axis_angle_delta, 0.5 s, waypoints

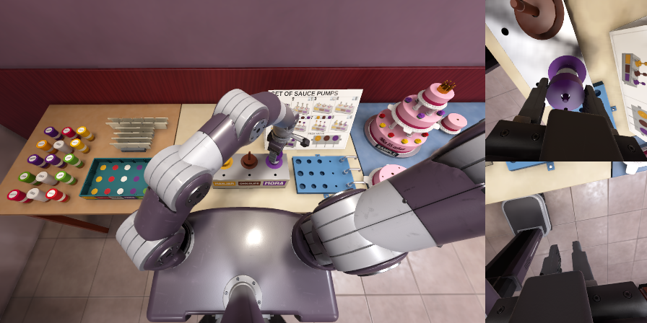R 139 -414 317, 0 0 -100, 0 -100 0, 21. L 415 -140 179, -1 0 -100, 84 -54 -1, 54. Base. Head 0 62. Camera 6 -2 881, 47 0 -88, 0 -100 0

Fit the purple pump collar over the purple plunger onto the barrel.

right position: 0.0 0.0 0.0; rotation: -0.93 -0.26 0.26 0.3
left position: 0.1 -0.1 -1.5; rotation: -0.62 -0.78 -0.11 0.1; gripper: 4.9
base: 0.0 0.1 0.0
